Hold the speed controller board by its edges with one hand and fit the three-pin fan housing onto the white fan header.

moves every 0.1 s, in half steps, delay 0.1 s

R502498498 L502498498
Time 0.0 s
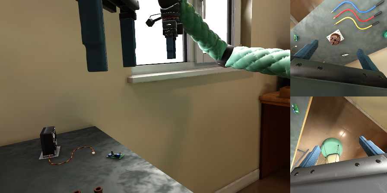C509 R525500454500600500522500598110e608500531 L490502319500600500478500402110e521502210

L498504510500496500500e494496508
L493514528500488500500e491480518
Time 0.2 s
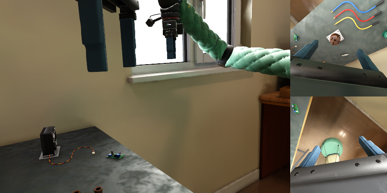C509 R525500454500600500522500598110e608500531 L490503320500600500479500402110e520501211

L484524555500476500500e487454530
L474536581500462500500e485426544
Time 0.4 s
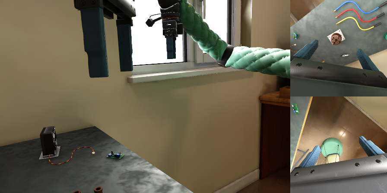C509 R525500454500600500522500598110e608500531 L489505324500600500485500401110e520499212

L467540595500452502500e480418563
L465540601500444502500e466448579
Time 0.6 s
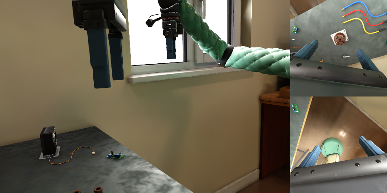C509 R525501454500600500522500598110e608500531 L485509333501600499500499400110e519491216

L465540601502440502500e457482589
R502496498 L465540597502438502500e457498591
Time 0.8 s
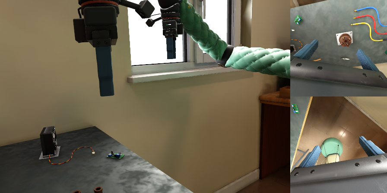C509 R525501454500600500522500598110e608500531 L481514345500600499521499402110e516484224

L465540599502434502500e457500599
L467536597502434502500e461502597
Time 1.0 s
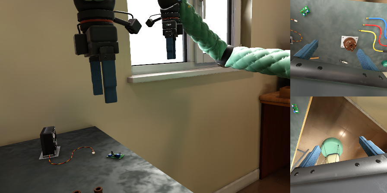C509 R525501454500600500522500598110e608500531 L477518355500600499544499410110e511483233

L467538599502432502500e463506601
L467536595502432502494e469508597
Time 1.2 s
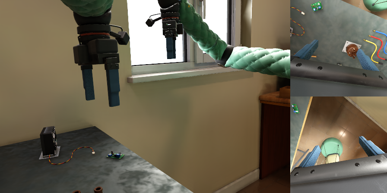C509 R525500454500600500522500598110e608500531 L472524369500600499570499428110e506482248

L469540593502430502500e471512601
L469542593500430502483e475514601
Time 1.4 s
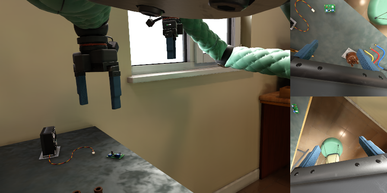C509 R525500454500600500522500598110e608500531 L468528379500600500586500449104e503482258

L469544589500430500500e477518605
L469548591502428502488e481520605
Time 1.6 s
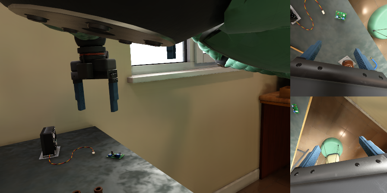C509 R525500454500600500522500598110e608500531 L466532387500600499594499467093e502483263

L476540567502444502500
L489526538502466502500
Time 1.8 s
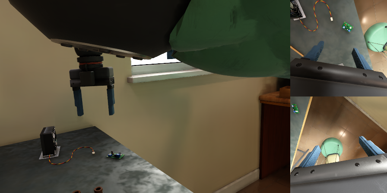C509 R525501454500600500522500598110e608500531 L462537396500600499600500491081e500484273

L495516518502480502500
L496512514502484502500
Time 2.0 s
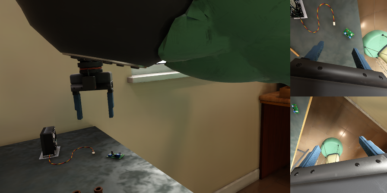C509 R525500454500600500522500598110e608500531 L461540399500600500600500502081e499485278

L501512520500486500500e501484540
L503514522500488500500e520418553
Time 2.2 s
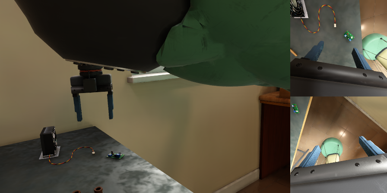C509 R525500454500600500522500598110e608500531 L460542401500600500600500508081e499486279

L494510516500486500500e536382559
L492508510500484500500e538396565
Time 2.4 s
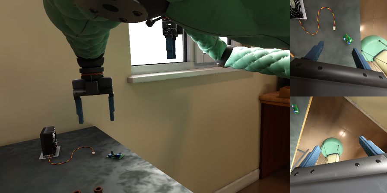C509 R525501454500600500522500598110e608500531 L460544404500600499599500512081e501477284

R502496496 L492512512502482502489e536418571
L490532516502480502500e537432587
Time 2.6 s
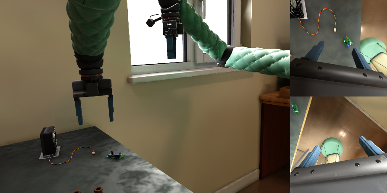C509 R525500455500600500522500598110e608500531 L460545406501600499598500519081e506463290

L489544518500482500500e535450597
L492538514500488500500e518484573
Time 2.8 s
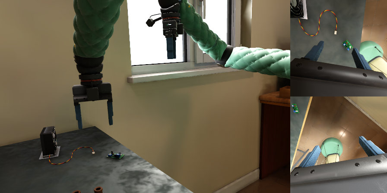C509 R525500454500600500522500598110e608500531 L458551408501600500596500528081e513451302

L500522504e499512534
L502508496
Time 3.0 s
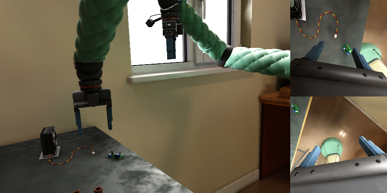C509 R525501455500600500522500598110e607500531 L457555409500600500595500530077e514450305

R502494494 L502500496
L502498498
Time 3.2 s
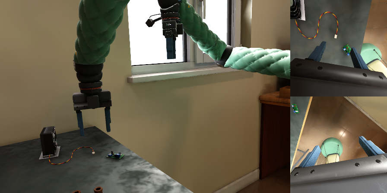C509 R525500454500600500522500598110e607500531 L457555409500600500595500530070e514450305

hold
hold
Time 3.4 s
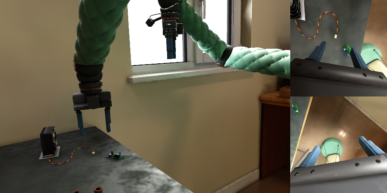C509 R525500454500600500522500598110e607500531 L457555409500600500595500530070e514450305

hold
L502496498
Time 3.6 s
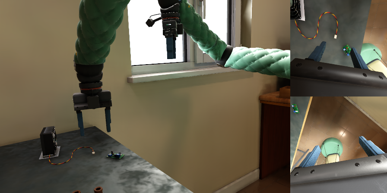C509 R525500454500600500522500598110e608500531 L457555409500600500596500530070e514450305

R502496496
hold
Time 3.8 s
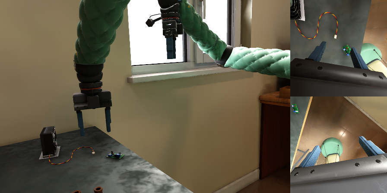C509 R525500454500600500522500598110e607500531 L457555409500600500596500530070e514450305

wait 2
L502494496
hold
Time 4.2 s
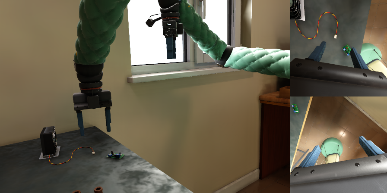C509 R525500454500600500522500598110e608500531 L458555409500600500596500530070e514450305

hold
L504496498
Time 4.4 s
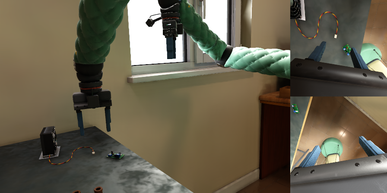C509 R525500454500600500522500598110e608500531 L458554409500600500595500530070e514450305

hold
hold
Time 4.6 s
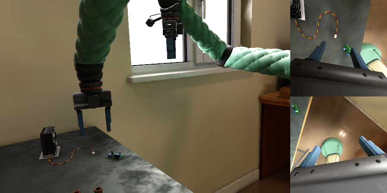C509 R525500454500600500522500598110e608500531 L458554409500600500596500530070e514450305

L498512496500500502460
L494528494500500502460
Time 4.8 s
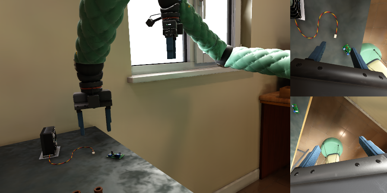C509 R525500454500600500522500598110e608500531 L458555409500600500596500530070e514450305

L492546490500500500460
L490556488500500500480e479548517
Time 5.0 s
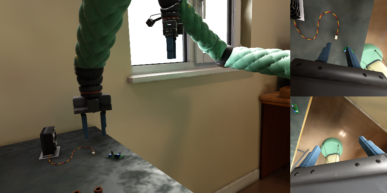C509 R525500454500600500522500598110e608500531 L457559409500600500596501530032e513452305

L490554490e481546519
L496542494e485540518
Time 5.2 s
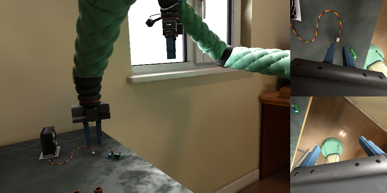C509 R525501454500600500522500598110e607500531 L455566407500600500596500530022e511455305

L500528496e487534516
L500514496e490526514
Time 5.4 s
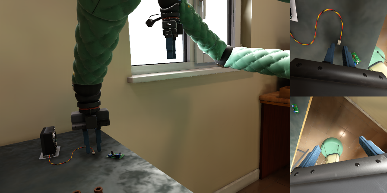C509 R525501454500600500522500598110e608500531 L455570407500600499596500530022e510458306

L500504496
hold
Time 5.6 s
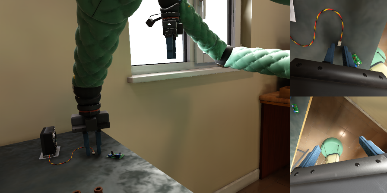C509 R525500454500600500522500598110e608500531 L455572407500600500596501530022e510459307

hold
L502500498
L502504500
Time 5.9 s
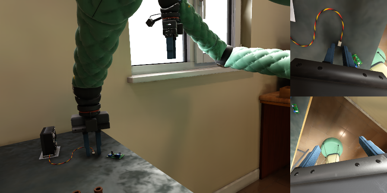C509 R525500454500600500522500598110e608500531 L455572407500600500596501530022e510459307

hold
L500500498
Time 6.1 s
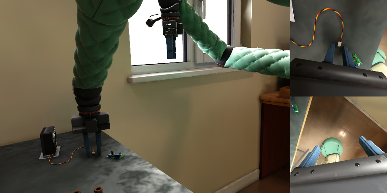C509 R525500454500600500522500598110e608500531 L455572407500600500596501530022e509459307

L500498496502500500478
hold
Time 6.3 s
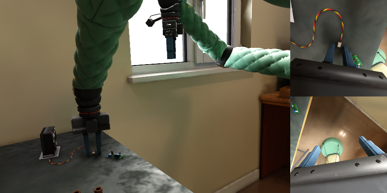C509 R525500454500600500522500598110e607500531 L455573407500600500596500530022e509459307

L502498498500500500500
hold
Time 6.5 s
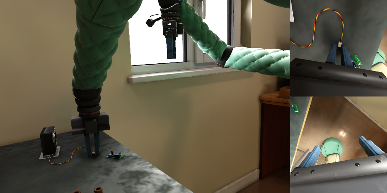C509 R525500454500600500522500598110e608500531 L455573407500600500596500530006e509459306

hold
hold
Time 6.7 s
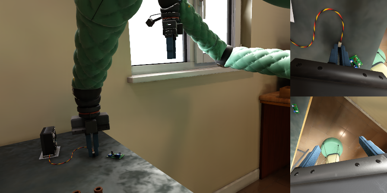C509 R525500454500600500522500598110e607500531 L455573407500600500596500530007e509460307

R490506490498514500500e494494496 L504486498504500502500e498506508
R475518481496530498500e492478494 L506476500508500504500e504492502
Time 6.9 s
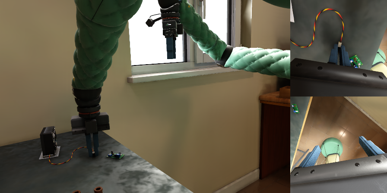C509 R524501454500600499526501597110e608499531 L455572407499600501596500530007e510458306

R461526471494552496500e490454488 L508472500522496509500e518462491
R449534466492572494500e484448485 L510476502539494517500e528442485
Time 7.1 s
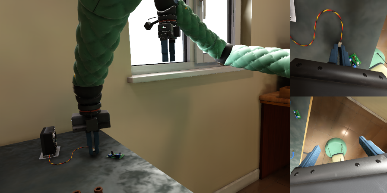C509 R521504452501600498537502593110e607497530 L455570408498600505595501530007e510457306

R447534464492582490500e467472481 L512478504547494519500e529444479
R445532464492586488500e455494479 L512484504549494519500e523458477
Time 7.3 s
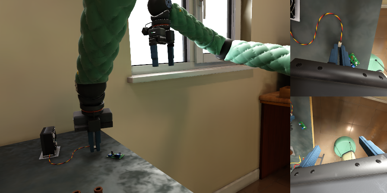C509 R515508448503600494562503578110e606491529 L456568408490597520594502533007e514448303

R447530468492586488500e453504479 L512488504549494519500e513474476
R447530468494588486500e453504479 L514488504549494519500e507484474
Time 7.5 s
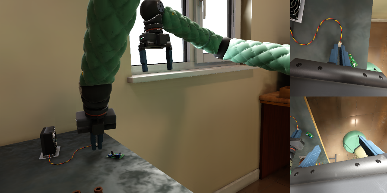C509 R508512444506599488588500547110e600489526 L458567409481589541593503536007e520439299

R451526469494584484500e455502479 L516486502549496517500e497502468
R455522469493582482500e459502479 L518484501546498515500
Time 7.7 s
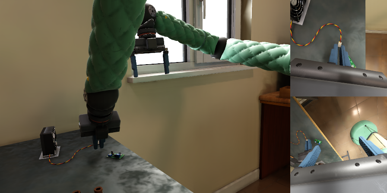C509 R502516441508598484598495517110e596489524 L459566409475580555593502538007e521437296

R463518473496570484500 L516484502538498511500e475534455
R473514481500550488500 L510490500524498509500e471540461
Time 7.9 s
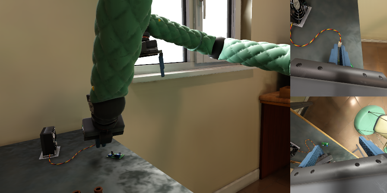C509 R499518439509598481599489495110e594489523 L461564409472571564592501539007e521437294

R478512485500544488500 L508492498518498507500e469544463
R477510483498548488488 L508492498516498506500e471544463
